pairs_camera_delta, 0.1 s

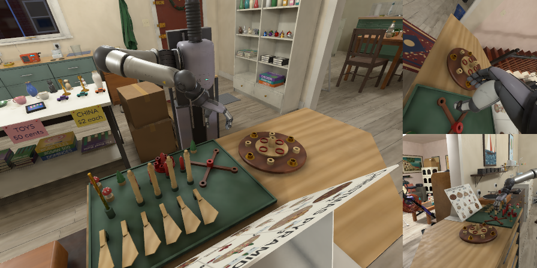R 60 -33 701, 9 83 54, 100 -6 -7, 54, tips 13 6 105, 18 73 105, 3 72 105, -11 74 102. Base. Camera 485, -7 -84 -54

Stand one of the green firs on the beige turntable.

position x=-62 y=+23 z=+20 rotation rx=+0.5 ry=+3.9 rz=+3.1 thumb thumb_x=+0 thumb_y=+0 thumb_z=+0 index index_x=+0 index_y=+0 index_z=+0 middle middle_x=+0 middle_y=+0 middle_z=+0 | base forward=+0 left=+0 turn_left=+0.0
